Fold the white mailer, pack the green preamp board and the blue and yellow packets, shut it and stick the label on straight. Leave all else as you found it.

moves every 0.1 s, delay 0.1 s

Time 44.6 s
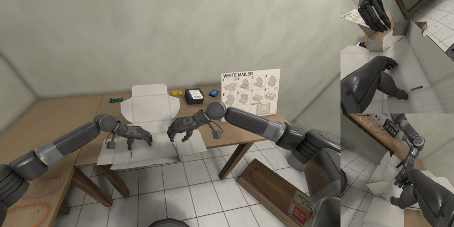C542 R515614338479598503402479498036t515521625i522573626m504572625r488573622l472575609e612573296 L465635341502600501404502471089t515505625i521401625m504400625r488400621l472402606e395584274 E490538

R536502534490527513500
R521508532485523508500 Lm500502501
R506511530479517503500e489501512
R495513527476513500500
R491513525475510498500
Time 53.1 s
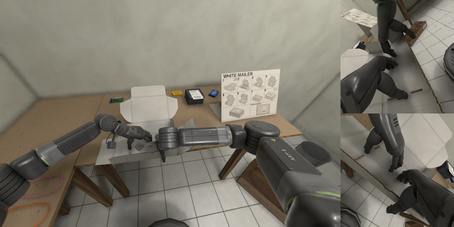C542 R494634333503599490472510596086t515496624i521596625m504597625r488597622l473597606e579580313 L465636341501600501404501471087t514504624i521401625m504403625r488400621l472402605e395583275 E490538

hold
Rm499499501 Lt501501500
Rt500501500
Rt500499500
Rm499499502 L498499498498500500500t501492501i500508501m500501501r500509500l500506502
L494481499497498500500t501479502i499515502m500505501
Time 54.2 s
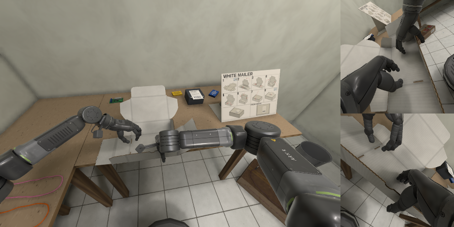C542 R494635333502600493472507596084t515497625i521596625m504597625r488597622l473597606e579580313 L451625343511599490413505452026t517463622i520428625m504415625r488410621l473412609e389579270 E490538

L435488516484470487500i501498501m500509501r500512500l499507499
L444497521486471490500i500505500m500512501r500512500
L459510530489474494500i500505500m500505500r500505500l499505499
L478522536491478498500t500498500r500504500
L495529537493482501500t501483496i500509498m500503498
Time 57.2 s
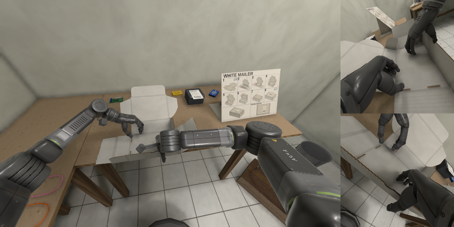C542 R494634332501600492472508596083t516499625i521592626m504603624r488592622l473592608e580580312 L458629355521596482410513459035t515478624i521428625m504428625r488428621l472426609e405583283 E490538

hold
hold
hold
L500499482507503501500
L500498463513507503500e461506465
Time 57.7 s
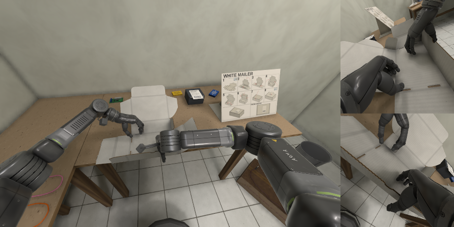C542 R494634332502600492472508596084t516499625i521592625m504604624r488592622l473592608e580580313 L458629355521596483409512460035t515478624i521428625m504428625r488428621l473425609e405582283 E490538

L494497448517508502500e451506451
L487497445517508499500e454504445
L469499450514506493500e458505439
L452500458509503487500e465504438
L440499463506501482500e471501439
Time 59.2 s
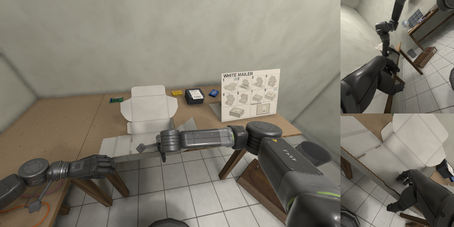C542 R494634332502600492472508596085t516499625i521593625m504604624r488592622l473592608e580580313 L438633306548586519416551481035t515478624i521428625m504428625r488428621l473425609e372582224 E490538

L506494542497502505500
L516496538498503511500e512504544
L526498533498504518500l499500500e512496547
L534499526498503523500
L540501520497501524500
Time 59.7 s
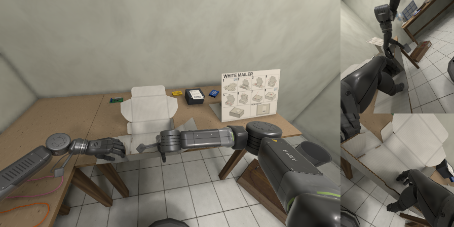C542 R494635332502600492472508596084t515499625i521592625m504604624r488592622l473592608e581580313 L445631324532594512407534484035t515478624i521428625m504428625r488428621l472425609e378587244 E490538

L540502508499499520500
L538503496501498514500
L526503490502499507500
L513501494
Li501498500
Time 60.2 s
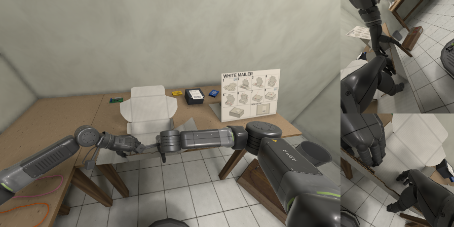C542 R494635332502600492472508596085t515498625i521592625m504604624r488592622l473592608e580580313 L459633326507599512402509482034t515478624i520429625m504428625r488428621l472425609e384585259 E490538

hold
Li502497500
Rt500507501i500498501m500495502 L501495499i502496500
R502507501t500509501i500497501 L497480504497501499500
R502508503 L492465511495501496500i501496500
R502508502i500498500 L486458518494501493500
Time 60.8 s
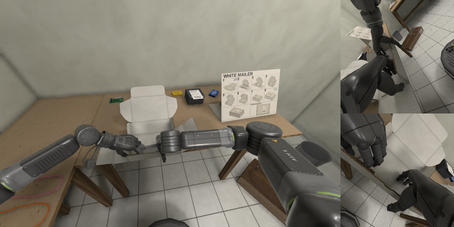C542 R494634332501600493472507596081t515501625i521591626m504603624r488592622l473592608e580580313 L459630326508599511402510482036t515478624i522427625m504428625r488428621l472425609e384584260 E490538

Rt500503500i500499499m500497501r500499500 L480463523495501488500
Rt500503500m500497501l499500500 L474478530499501481500i499501500
Rt500503500i500499500m500496501r500498500l500499500 L468492535502501475500i499502500
Rt500504500i500497500m499495501r500497500l500498501 L466502536504502472500e516518510
L469504534505502474500
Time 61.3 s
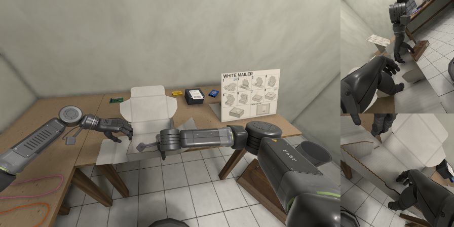C542 R494634333502600492472508596072t515506625i521588626m505599624r488590622l473590609e580580313 L449616339533594506407534483036t515478624i521426625m504428625r488428621l472425609e386584263 E490538

Rt500504500i500497500r500498500 L482504521504501484500
Rt501504500i500497500m499495501r500497500l500499500
Ri500497500m499495501l500498500
Rt501503500i500496500m499494501r500497500l500498500
Rt500501500i500497500 L501499500
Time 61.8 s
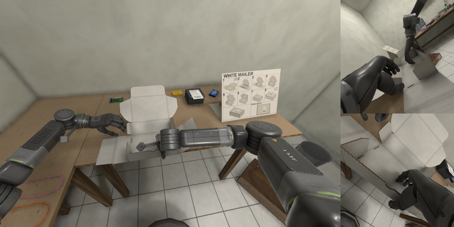C542 R494634333502600492472508596066t515510625i521586625m505598624r488586622l473588609e580580313 L442616348556583509418556487035t515478624i521427625m504428625r488428621l472425609e392588268 E490538

Rt500499500i500498500m499495501
Rt500498500 Li500499500
Lt517492500i501488501m500493502r499498501
Lt542472491i502463496m499472504r499488502l499495500
Lt551452476i504447484m500450498r498467500l494482496
Lt533440460i504452478m500438483r496440483l491468489
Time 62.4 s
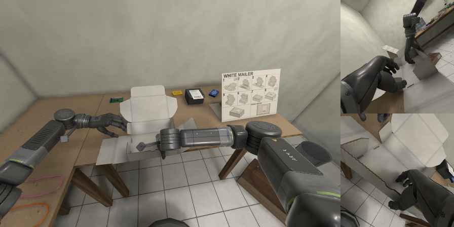C542 R494634333502600492472508596068t515509625i521585625m504598624r488584622l473587609e580580313 L442616348555583509418556487040t535470624i522412626m504418628r487424623l472424609e392588268 E490538

Lt501443457i503469479m501454479r496448480l490462480
Lt488464472i502484486m501476484
Lt491484487i501491491m500490491r499490492
Lt492495497i501496496m500492492r500493493l499495494
Ri500499500 L501504501500498500500t495498501i500498498r500494494l499497496
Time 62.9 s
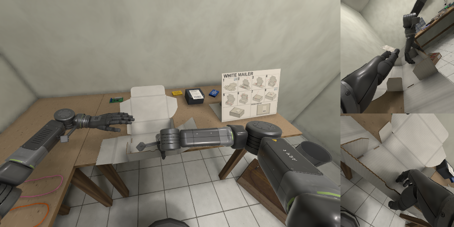C542 R494634333502600492472508596068t515509625i521585625m504598624r488584622l473587609e580580313 L442616348555583509418556487027t561399575i526359599m504353608r483361604l461381589e392588268 E490538

Rt500499500 L500522507500494500500t496498501
L500539511500490500500
Ri500499500 L500541509
L501532502t501500500
L502519493500503500500t501500500
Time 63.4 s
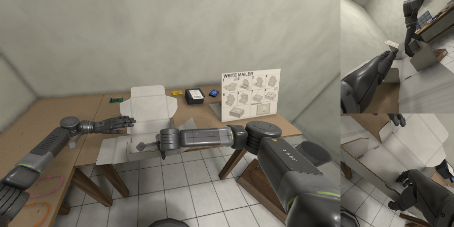C542 R494634333502600492472508596069t515507625i521585625m504598624r488584622l473587609e580580313 L442629351554583514420556479029t556396575i527357597m504347602r483355598l460378585e395593267 E490538

Rt500499499 L502512485500507500500
Rm500496501 L503507481500510500500t499499500e499498500
L504506479500511501500
L504507478500509501500t501500500
L505509477499506501500t499500500l501501502
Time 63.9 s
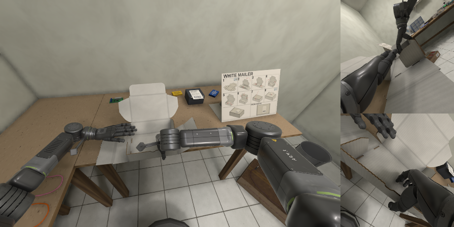C542 R494635333502600492472508596071t515506624i521586625m505598624r488584622l473587609e580580313 L442635345556582509418557489029t556396574i527357597m504347602r483355598l459376583e396595267 E490538

Rt500501501 L505510478l501501502
Ri500500501 L505510480t497499500
Ri500499500 L504508487t498499500l500504505
L502504495
Ri500499500 Lt502501500l499504505
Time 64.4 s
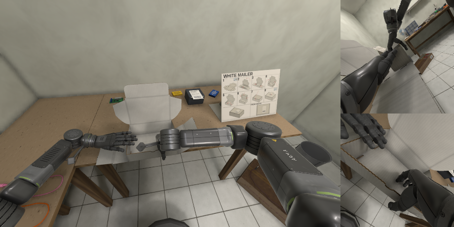C542 R494635333502600492472508596071t515506624i521586625m505598624r488584622l473587609e580580313 L444639335556583506418556494028t555396574i527357597m504347602r483355598l461374582e393598260 E490538

Lt501500500l499505506
Ll498505506
L501500499496500500500
L501499497491500499500
L501499495489500499500l497504504
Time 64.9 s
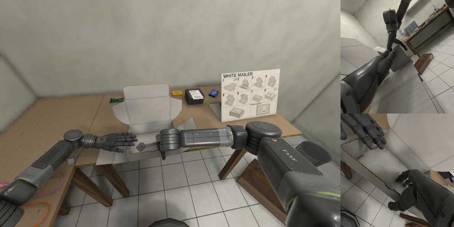C542 R494635333502600492472508596071t515506625i521587625m505598624r488584622l473587609e580580313 L444639335556582505418557494029t556396574i526357597m504347602r483355598l461376584e393598260 E490538

L501501494490500500500
L502502494491499500500
L502503494492499500500l497504504
L501503496l497505504
L500504500499500501500
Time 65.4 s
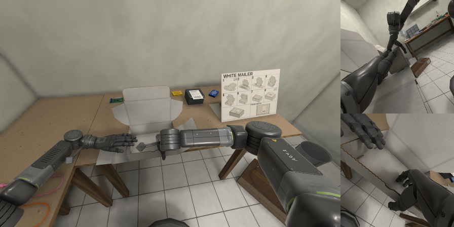C542 R494635333502600492472508596071t515506625i521587625m505598624r488584622l473587609e580580313 L445638331558581495419557487029t556396574i526357597m504347602r483355598l461377585e393598260 E490538

L500504503502499501500l496504504
L500505504503499502500
hold
hold
L500503501498499501500l496504503
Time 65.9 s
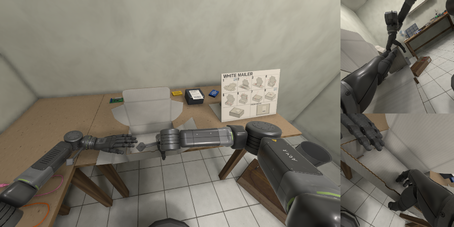C542 R494635334502600492472508596071t515506625i521587625m505598624r488584622l473587609e580580313 L445639332557582499418557490029t556396574i526357597m504347602r483355598l461377585e393598260 E490538

hold
Ll496504503
Ll496504504
Ll497505504
R502509497499500499500
R501511496504499501500 Ll497504504
R500513495508498502500 Ll497502502
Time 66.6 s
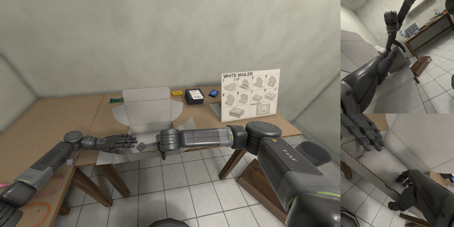C542 R494635334502600493472507596071t515506625i521586625m505598624r488584622l473587609e580580313 L445639332557582500418557491029t556396574i526357597m504347602r483355598l460379586e393598259 E490538

R500514494509498503500
R499506495507498502500 Ll497503503
R498491497
R497472497500499500500e497485507 Li500501501
R498455494501500501500t500496500i500505500m500497501r500507500l500504499e498477509 Li500501502l499503503
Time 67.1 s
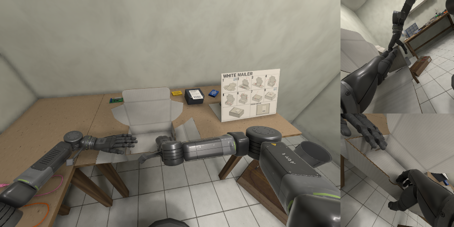C542 R493636332497600508470491595068t515507625i521586625m504594625r488584622l473587609e581583311 L445639331557582499418557490029t556396574i527356596m504347602r483355598l459378586e392598259 E490538

R504448490503498501500t500495500i500506500m500498501r500508500l500505499
R512447490504493502500m500499500
R524456494506485503500l500502499 Ll500502502
R537469499507475505500l499502499
R546480503508469506500e586475454 Ll500501502
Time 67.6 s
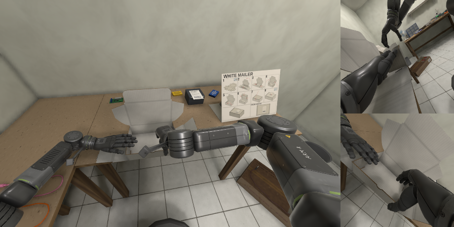C542 R497612329493599514461485591074t515502625i521592625m504592625r488592622l473592608e589572312 L445639332558582499419557490030t556396574i527355595m504347602r483355598l459379587e393598259 E490538

R550484504509466506500l500500501e585471441
R539487503507473506500 Li500503504l500500501
R521491502504485504500l501500500
Rl500501500
R499500501 Li500503503l500501500
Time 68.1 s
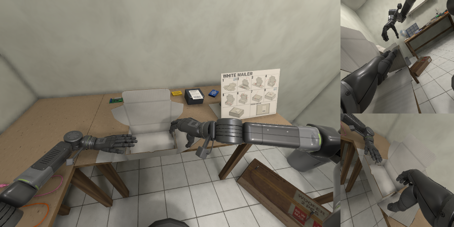C542 R515605331477595519428470562075t515502625i521592625m504592625r488592622l473591608e620561291 L444639332557582499419557489030t556396574i527355595m504347602r483355598l460378586e392598259 E490538

hold
hold
Rt500499500i500502500r500499500 Li500503504l498500499
Rt500495500i501506500m500504500r500486498l500494502
Rt500490500i502511500m501509501r501459483l503470501
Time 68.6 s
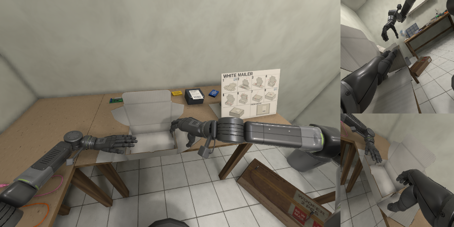C542 R515605331477595519427470562075t515502625i521592625m504592625r488592622l473593608e621561290 L445639332558582499419557490029t556396574i527356596m504347602r483355598l462379587e392598259 E490538

Rt500488498i503511499m502512500r502451458l507448482 Li501503503l497499498
Ri502507499m502510500r502467451l506455457 Li501502502l497499497
Rr502489467l503478455 Li501503502l497499497
Rr501499488l500498472 Li500503503l497499497
Rr500500498l500502492 Ll497499496
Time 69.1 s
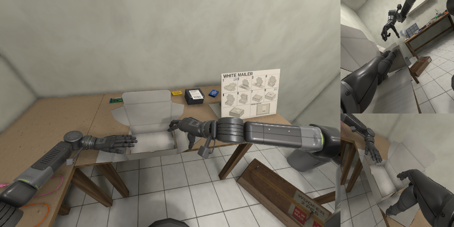C542 R515605331477595519427470562096t515489623i524605624m506606626r490540572l479537571e621561290 L445639332558582499419557490029t556396574i527357597m504347602r483355598l461378587e392598259 E490538

Rr500500498l501500498 Ll497498496
Rr500501497l500500498 Li500503503l498498495
Li500504504l498498495
Rr500500498 Ll498497494
Rl500501499 Li500504504l498497494
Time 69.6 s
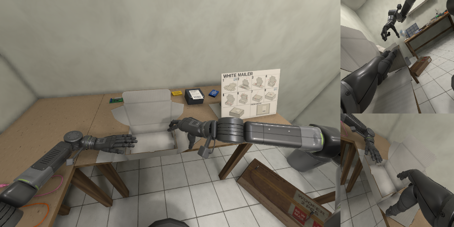C542 R515605331477596519427470562096t515488623i524606624m506606626r490541567l479538560e621561290 L445639332557582499419557489028t555396574i527358598m504347602r483355598l460376585e392598259 E490538

Ll499497493
Li499503504l499497493
Ll499497494
Ll500497493
Li500502503l500498494
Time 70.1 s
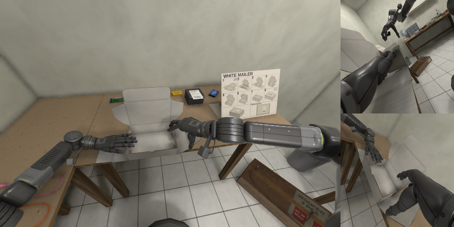C542 R515605331477596519427470562096t515488623i524606624m506606626r490540566l479539559e621561290 L445639332557582498419557489028t555396574i526358598m504347602r483355598l458373580e392598259 E490538

Li501501502l500498494
Li501501502l500499495
R503499500500499500500t500509502i500494501m500497500 Li501502502l500499496
R512498502501494502500t500515502i500488501m500491500 L500502500501500501500i501504504l501503504
R522497505503489505500t500516502i500486501m500489500 L500503500i501506507l501506510
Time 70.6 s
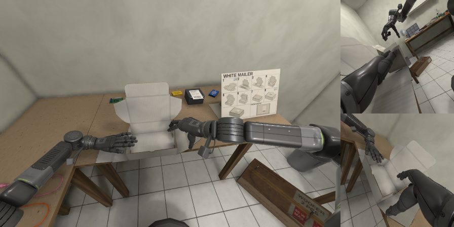C542 R515605331477596519427470562096t515490623i524604625m506606626r490540566l479539559e621561290 L445639332558582498419557489030t555396574i526355595m504347602r483355598l459371574e392598259 E490538

R526496506504487506500t500512500i500488500m500489500 L501504500502500502500i501507507l501506510
R526495506503487506500t500510500i500489500m500489500 L501504500i502503502
R523495507503488505500t500511500i500489500m500488500 L500505500502501502500
R521496508503490505500t500512500i500489500m500488500 Li503501500
R519498506503490505500t500510500i500488500m500488500 L499505499502501502500i503502500
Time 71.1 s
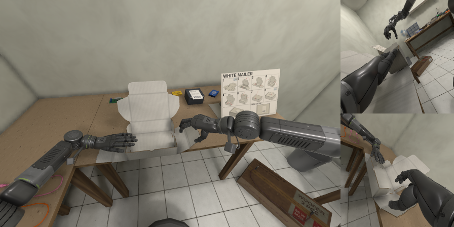C542 R527603334465592517419461545059t515511625i524583626m506587626r490540566l479539559e629555278 L444639333558582500419557490029t555396574i525357598m504347602r483355598l460377585e393598260 E490538

R521500506503490505500t500507500i500495500m500488500 L500504500502500502500i504502500
R524501507503490506500t500502500i500495500m500494500 L500503500502500502500i503505503
R525503507503490507500t500499500i500498500m500499500 L500501500502500501500i502502501
R525504508503491507500t501506499i500495499m500497499r500500499l500500499 Li500499499
R524506508502492507500t500502500i500499500m500498500r499500500l500499500 Li500498498
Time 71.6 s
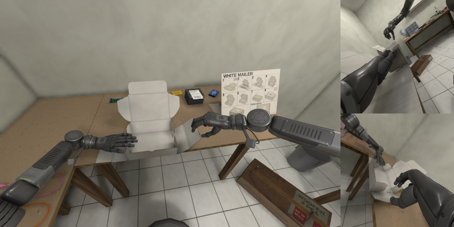C542 R538604338454588515417452529037t515520625i524572626m506574626r490540566l479539559e633558271 L444640333557582502418557492028t555396574i529359597m504347602r483355598l460377585e393598260 E490538

R523507509502493507500t500506499i500498499m500496499r500500499l501500500 Li499498499
R523509508502494507500t500499500i500502500m500499500r500500501l500500501 L500500500i499499500
R522509508502495507500 L500500500i498500501
R520513508502495507500m500501500e496521501 Li498503504
R516517508502496507500e494530501
